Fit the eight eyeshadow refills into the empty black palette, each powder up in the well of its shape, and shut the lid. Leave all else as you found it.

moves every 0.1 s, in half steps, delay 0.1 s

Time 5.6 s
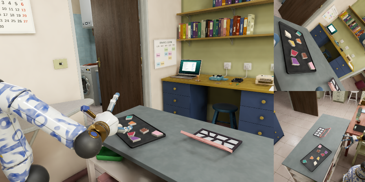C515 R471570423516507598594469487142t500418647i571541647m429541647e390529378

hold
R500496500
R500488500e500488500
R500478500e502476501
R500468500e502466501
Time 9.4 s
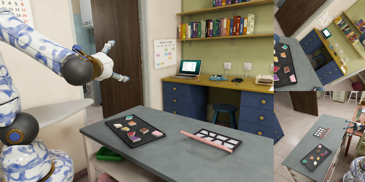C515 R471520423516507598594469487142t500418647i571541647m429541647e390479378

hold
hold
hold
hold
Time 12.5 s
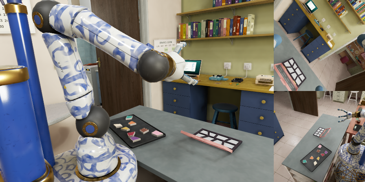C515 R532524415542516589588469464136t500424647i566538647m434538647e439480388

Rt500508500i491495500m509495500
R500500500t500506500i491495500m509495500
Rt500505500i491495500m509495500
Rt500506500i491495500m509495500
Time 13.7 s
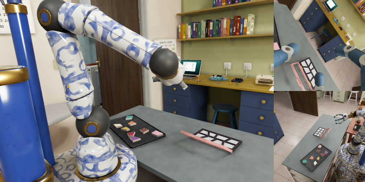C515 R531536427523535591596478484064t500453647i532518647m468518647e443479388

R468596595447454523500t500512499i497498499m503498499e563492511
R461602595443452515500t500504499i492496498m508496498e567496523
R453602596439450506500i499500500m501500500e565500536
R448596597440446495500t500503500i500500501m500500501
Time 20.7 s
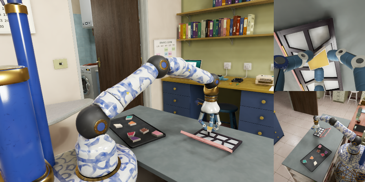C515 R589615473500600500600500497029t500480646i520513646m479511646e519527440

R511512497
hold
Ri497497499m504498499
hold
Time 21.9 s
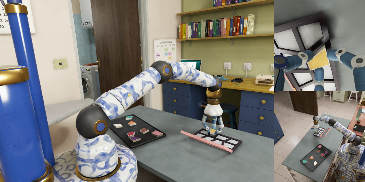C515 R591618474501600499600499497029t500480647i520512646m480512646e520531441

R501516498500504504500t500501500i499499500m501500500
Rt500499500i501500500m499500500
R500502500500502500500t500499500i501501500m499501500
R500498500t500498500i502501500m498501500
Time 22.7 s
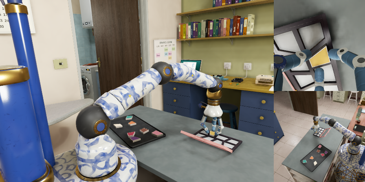C515 R590619474500600499600500495037t500475647i523514647m477513647e520531441

R408470523500494500500i508504500m492504500
R398478524500492500500e427428513
R394484524499492502500m499501500
R391490524499492502500
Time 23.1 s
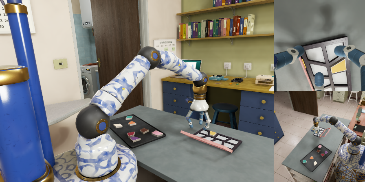C515 R572612478500600500600500500061t500461647i533519647m467519647e507514443

R391494524499492502500
R393496525499492502500
R394500526499492502500
R393502525501490503500
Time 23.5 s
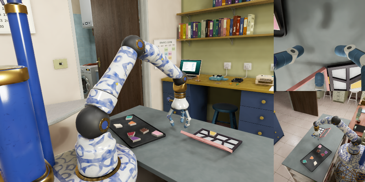C515 R548610484500600500600500506061t500461647i534519647m467519647e492503443

R394504524502490501500
R394506524500492500500
R395508525499492502500
R401510523499492502500
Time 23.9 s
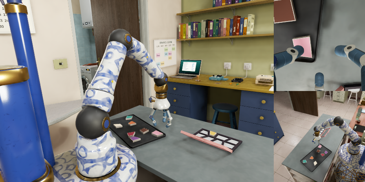C515 R524611489501600500599499513061t500461647i534519647m467519647e480497443

R413512521499494502500
R435512515500496500500
R457514510502496501500
R476510505
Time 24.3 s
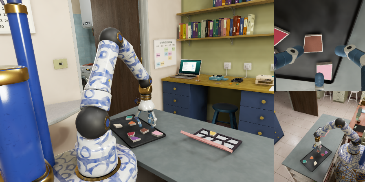C515 R505614494501600500598499518062t500461647i534519647m467519647e471496444

hold
hold
hold
R498516499
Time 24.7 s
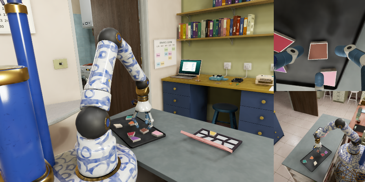C515 R502615494500600500598500519062t500461647i534519647m467519647e471496444

R497532498
R498532499
R498524499
R500512500
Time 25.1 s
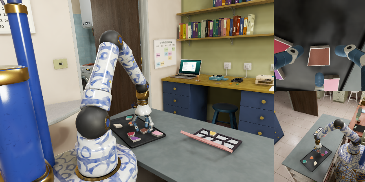C515 R502621494500600500598500519062t500461647i534519647m467519647e472498447

hold
hold
Rt500503500i497499500m502499500
Rt500509500i492496500m507496500
R500502500t500513500i489494500m510494500
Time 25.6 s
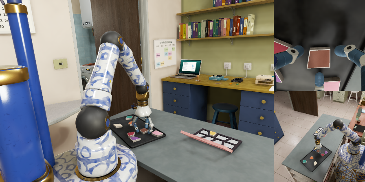C515 R502622494500600500598500519059t500463647i533519647m467519647e472499447

Rt500513500i489494500m510494500
Rt500502499i498498499m502499499
Rt500502498i496497498m503498498
Ri497496498
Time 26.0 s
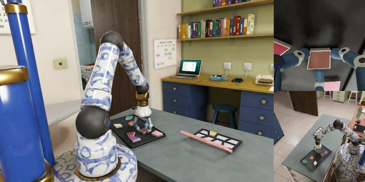C515 R502622494500600501598500519041t500472647i525516647m476514646e472499448

Rt500506499i495495498m504498499
hold
hold
hold
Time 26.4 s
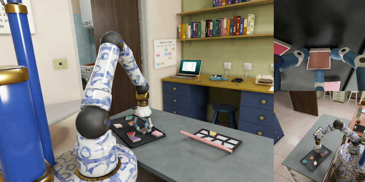C515 R502623494500600500598500519038t500473647i524515646m478513645e472499448

R501492498
R504484498
R516476493500506500500
R532470489500514500500
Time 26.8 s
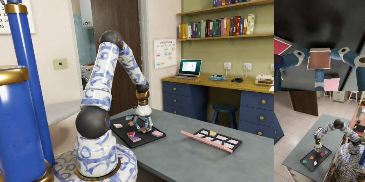C515 R502620494500600500598500518038t500473647i524515646m478513645e472498447

R554466478500524500500
R574466472498532499500
R584472468497536501500
R586478467499536502500
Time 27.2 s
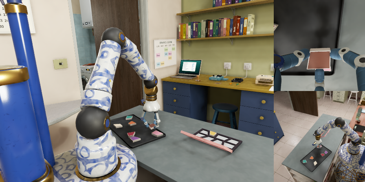C515 R516613489500600500600500498038t500473647i524515646m478513645e475496443

R589482466500536500500
R587486465501536498500
R587490465498536499500
R587492465498536499500
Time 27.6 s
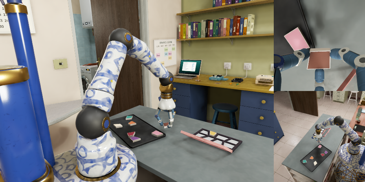C515 R535610481500600500596500471038t500473647i524515646m478513645e482497442

R589494466500536500500
R589494466501536498500
R589496466501536498500
R587498465500536500500
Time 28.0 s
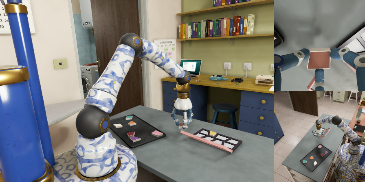C515 R555608474500600500584500445038t500473647i524515646m478513645e491502442

R587500465500536500500
R587502465499536497500i496495499m502498500
R587504465499536497500
R587506465501536498500
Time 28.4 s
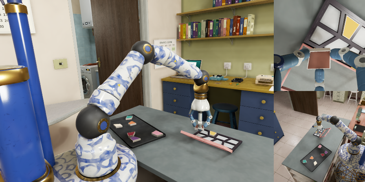C515 R574608466500600499565500424038t500473647i525515647m478513646e503510442

R587510465501536498500
R589512466500536500500
R589516466500536500500
R584520468501536498500
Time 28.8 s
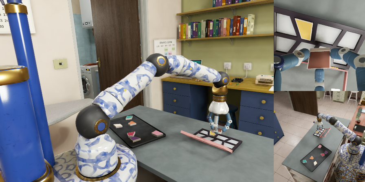C515 R594611459499600499541499409038t500473647i525515647m478513646e517524440

R568522475501530498500
R551524481499522497500
R529524489501516498500
R515522495501512498500
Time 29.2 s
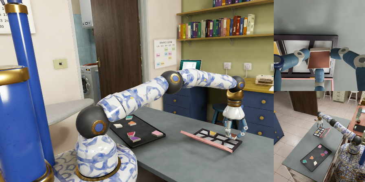C515 R607616453499600499521499402038t500473647i525515647m478513646e529541433

R508514498
hold
hold
hold
R500508500t500502499i498497499m501499499
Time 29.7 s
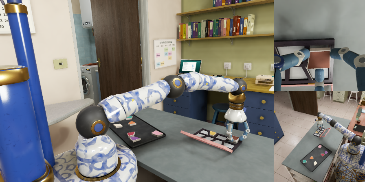C515 R609619453500600499518499402038t500473647i525515647m478513646e531545431

R500514500501502503500t500501500i499500500m501500500
R500510500t500499500i501501500m499501500
Rt500498500i502501500m498501500
R498498499t500498500i502501500m497501500
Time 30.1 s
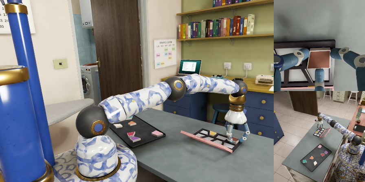C515 R609621453499600499517499401040t500472647i525516647m478513646e532547431

R497492501t500497500i503501500m497501500
R485478503500494500500t500494500i505502500m494503501
R466462506500488500500i504501500
R438454510500480500500m495503500
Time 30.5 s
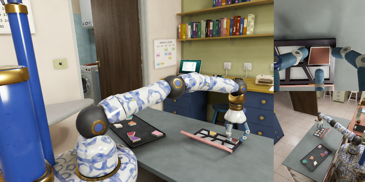C515 R607619453499600499519500402047t500468647i528517647m475515646e530543432

R417454512500470500500e425394542
R403460515500466500500e418400533
R400464516500466500500
R401468514499466502500
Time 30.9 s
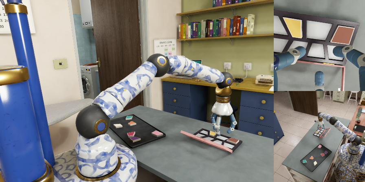C515 R591609456500600500538500407055t500464647i531518647m470517646e515521440

R401472514497466501500
R400476516499466502500
R398478517499466502500
R399480515499466502500
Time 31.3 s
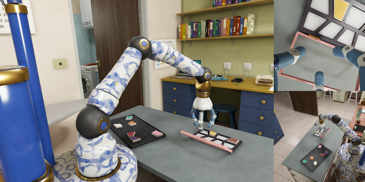C515 R569603459500600500561500420055t500464647i531518647m470518646e498504439

R398482517499466502500
R400486516499466502500
R399488518499466502500
R398490517499466502500
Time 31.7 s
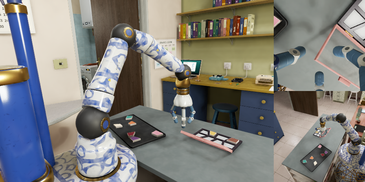C515 R546599462500600500579500439055t500464647i531518647m470518646e484493433

R396494516499466502500
R398498517500466500500
R398502517500466500500
R399508515499466502500
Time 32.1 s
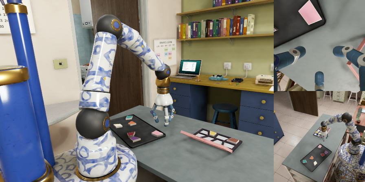C515 R524598466501600500592499462055t500464647i531518647m470518646e472486426

R400514516499466502500
R402524517501468503500
R406534514501468503500
R421546512500468500500
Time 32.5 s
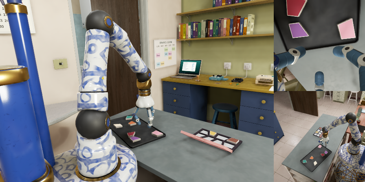C515 R501601469500600500599500487055t500464647i531518647m470518646e465483421

R442556508500472500500
R466552506502480501500
R486542504502486501500
R497522501500492500500
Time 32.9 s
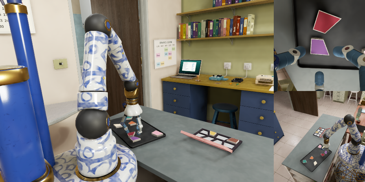C515 R488613471501600500600499508055t500464647i531518647m470518646e463485427

hold
hold
hold
R500500500
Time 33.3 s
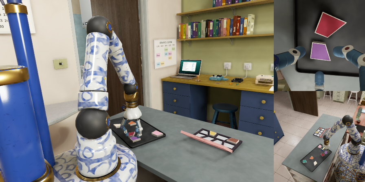C515 R488615471501600500599499511055t500464647i531518647m470518646e464486430

R500508500500496500500t500506499i495497499m504498500
R500524500499490502500
R500530500499490502500t500506500i495497500
R500524500502494501500t500505500i496498500m503498500
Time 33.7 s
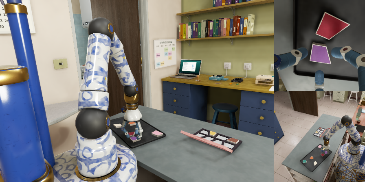C515 R488619471500600499599500516046t500469646i527515646m473516646e465487432

R498516499t500505500i496498500m503498500
R500510500t500505500i495497500m503498500
Rt500505500m503498500
Rt500499500i499500500m503498500
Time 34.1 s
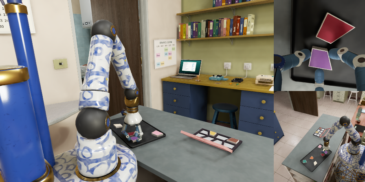C515 R487622472499600500598500517037t500475647i523513647m476514646e467489435

Rt500499500m503498501
Rm503498501
Rm504498500
Rt500503499i496497498m503498498
Rt500504499i495497498m504498498
hold
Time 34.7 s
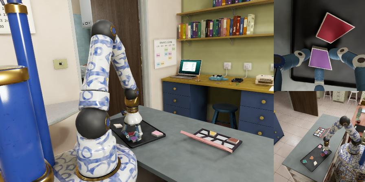C515 R488622471499600500598500517035t500474647i523513647m479512647e467489435

R500500500
R500498500
R502490501
R509480501498504499500
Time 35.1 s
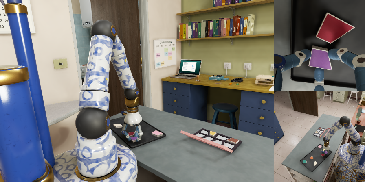C515 R488622472499600500598500517034t500475647i522513646m479512646e467489435

R522472501499510497500
R544466505501518498500
R570466506501528498500
R587470507499534497500
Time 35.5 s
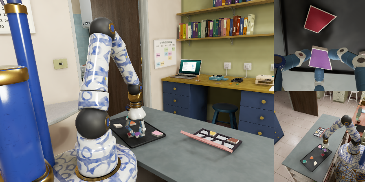C515 R495615472501600500600499507034t500475647i522513646m479512646e466487431

R592478510499536497500
R593484511500538496500
R594488509500538496500
R593492508500536496500
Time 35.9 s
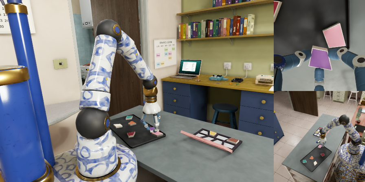C515 R515611474503600500598497478034t500475647i522513646m479512646e471489434

R594494509501536494500
R596496510501536494500
R594498509502536497500
R594502509503536495500
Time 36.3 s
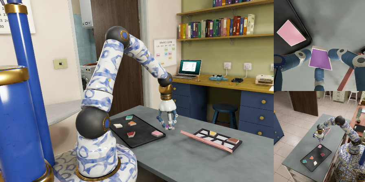C515 R536610476506600499588494452034t500475647i522513646m479512646e479495440

R594504509503536495500
R594506509503536495500
R594508509503536495500
R593510508503536495500
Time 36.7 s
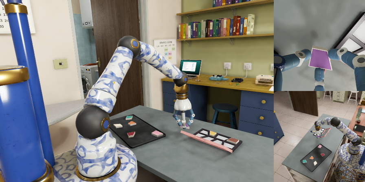C515 R558611478508600498571493429034t500475647i522513646m479512646e489505447

R592514510504536493500
R583518509504534493500
R566518506503526495500
R546518504504518498500
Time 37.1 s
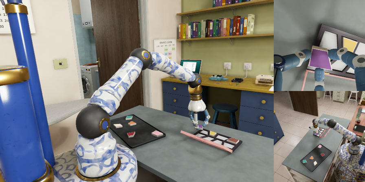C515 R577614480511599497549492413034t500475647i522513646m479512646e500518451

R529520503504514498500
R513516501502510497500
R503506502
hold
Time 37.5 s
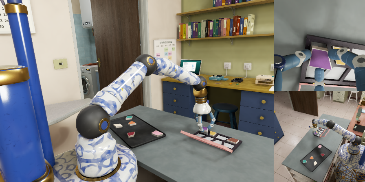C515 R582618481512599498541493409034t500475647i522513646m479512646e505524452

hold
hold
R500508500t500502499i497499499m502499499
R503516499t500501500i499500500m501500500
R503512499t500499500i501500500m499501500
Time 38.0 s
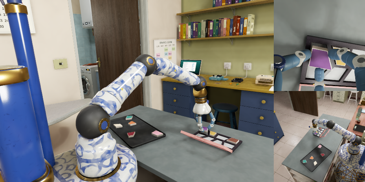C515 R582619481512599498541493409034t500475647i522513646m479512646e505525452

R500504500t500498500i502501500m498501500
R500498500t500497500i502501500m498501500
R497494501499498502500t500497500i503501500m497501500
R486482501499494502500t500492500i507504500m493504500
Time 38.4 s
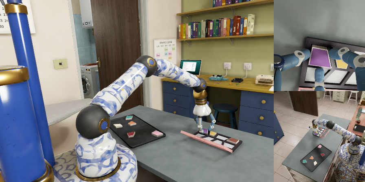C515 R582620481512599498541493409038t500473647i524514647m477513647e506526452

R469470501499488502500i505503500m493504500
R451470501499478502500
R439476501496470502500
R432480502496464502500
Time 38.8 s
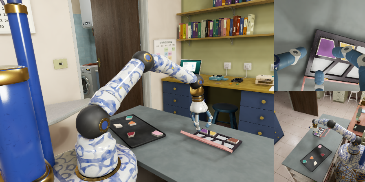C515 R576615481511599498550493414052t500466647i530517647m471517647e501519451

R429484503495464504500e455458494
R429488503495466504500
R428492504497466505500
R429494503497466505500
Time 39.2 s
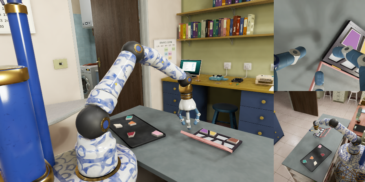C515 R561612482510599498571492431053t500465647i530517647m470517647e491509450

R429496503496466502500
R426496503496466502500
R429498503497466505500
R429498503497464505500
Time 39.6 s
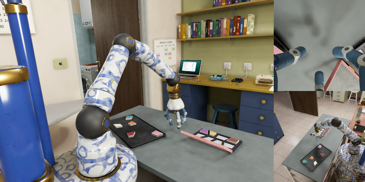C515 R545610482508600499587492452053t500465647i530517647m470517647e483501446

R429500503498464503500
R426500503498466503500
R428500504498466503500
R429500503498464503500
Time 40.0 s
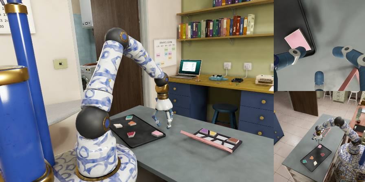C515 R529610483506600499597494477053t500465647i530517647m470517647e477496442

R429502503498466503500
R429502503498466503500
R428504504500466504500
R429504503500466504500
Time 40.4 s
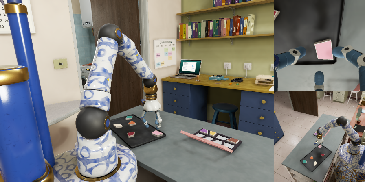C515 R513611484504600499600496504053t500465647i530517647m470517647e472492438

R429504503498466503500
R429506503499464502500
R429508503501464503500
R433510503500468504500
